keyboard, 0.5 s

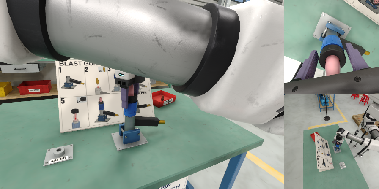R -29 209 454, 0 100 1, 43 -1 90, 58. Base. Camera 373, 2 37 93, 100 -6 0

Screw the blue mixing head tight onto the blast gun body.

> q2 x40
